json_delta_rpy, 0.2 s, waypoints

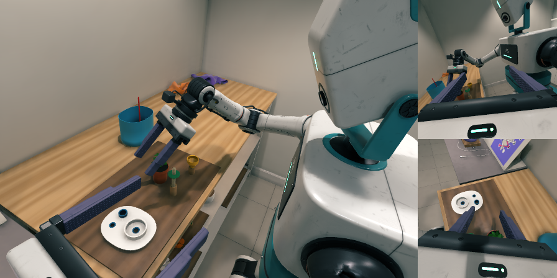R 518 2 144, 34 55 -76, 86 -51 2, 74. L 312 212 302, -19 -98 -7, -98 20 -5, 128. Base. Camera 189 394 590, 29 -77 -57, -90 -42 12

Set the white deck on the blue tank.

{"right": {"position": {"x": -47.2, "y": 77.3, "z": -30.0}, "rotation": {"roll": -0.7, "pitch": 1.4, "yaw": 14.4}, "grip": 0.62}, "left": {"position": {"x": 0.1, "y": 0.0, "z": -0.3}}, "base": {"forward": -0.7, "left": 0.0, "turn_left": 0.0}}
